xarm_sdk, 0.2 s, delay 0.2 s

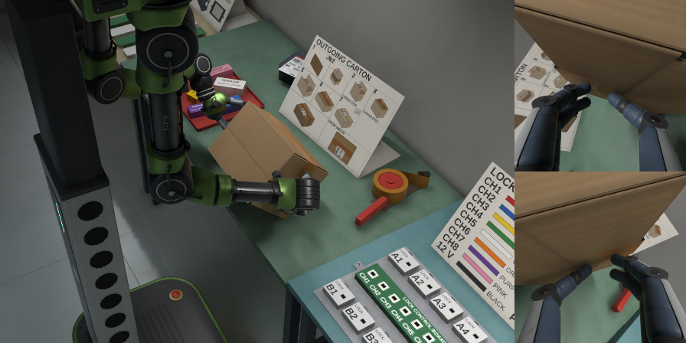R 458 -161 168, 62 65 -44, 70 -21 68, 25, tips 0 -20 144, 12 23 148, -12 21 147. L 449 144 168, 66 -61 -44, -69 -24 -68, 23, tips 0 19 145, 12 -21 147, -12 -21 147. Base. Camera -299 -1295 1513, 35 63 -69, 88 -47 1
right.set_servo_cartesian([458.1, -160.5, 167.6, 122.6, -35.8, 115.9])
right.set_gripper_position(170)
right.move_thumb(0.0, -20.4, 144.5)
right.move_index(11.5, 23.3, 148.0)
right.move_middle(-11.5, 20.7, 146.5)
left.set_servo_cartesian([448.9, 143.9, 168.1, -122.9, -35.4, -112.3])
left.set_gripper_position(156)
left.move_thumb(0.0, 19.4, 144.7)
left.move_index(11.5, -21.2, 146.6)
left.move_middle(-11.5, -20.6, 146.7)
base.move(0.0, 0.0, 0.0)

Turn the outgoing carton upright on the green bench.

right.set_servo_cartesian([466.2, -155.4, 133.7, 160.7, -41.7, 90.6])
right.set_gripper_position(251)
right.move_thumb(0.0, -32.8, 147.7)
right.move_index(11.5, 21.5, 146.3)
right.move_middle(-11.5, 20.5, 147.0)
left.set_servo_cartesian([458.5, 139.0, 134.3, -162.1, -42.7, -87.3])
left.set_gripper_position(230)
left.move_thumb(0.0, 30.5, 147.8)
left.move_index(11.5, -21.4, 146.7)
left.move_middle(-11.5, -20.9, 146.8)
base.move(0.0, 0.1, 0.0)
